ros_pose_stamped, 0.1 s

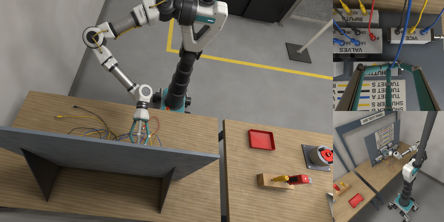R 678 -234 1049, 96 6 -28, 8 87 48, 3, tips 0 -6 199, 7 3 196, -8 5 196. Base. Camera 908 -191 1964, -45 7 -89, -10 99 13
pose: {position: {x: 0.6784, y: -0.2339, z: 1.0486}, orientation: {x: 0.184, y: 0.777, z: 0.175, w: 0.576}}
gripper: {position: 0.0027}
thumb: {thumb_x: 0.0000, thumb_y: -0.0061, thumb_z: 0.1987}
index: {index_x: 0.0074, index_y: 0.0032, index_z: 0.1964}
middle: {middle_x: -0.0076, middle_y: 0.0047, middle_z: 0.1958}
base: {forward: 0.0000, left: 0.0000, turn_left: 0.000}

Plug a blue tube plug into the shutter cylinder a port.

pose: {position: {x: 0.6802, y: -0.2344, z: 1.0484}, orientation: {x: 0.185, y: 0.776, z: 0.174, w: 0.577}}
gripper: {position: 0.0064}
thumb: {thumb_x: 0.0000, thumb_y: 0.0079, thumb_z: 0.1940}
index: {index_x: -0.0100, index_y: -0.0066, index_z: 0.1884}
middle: {middle_x: 0.0078, middle_y: -0.0048, middle_z: 0.1895}
base: {forward: 0.0003, left: 0.0000, turn_left: 0.000}
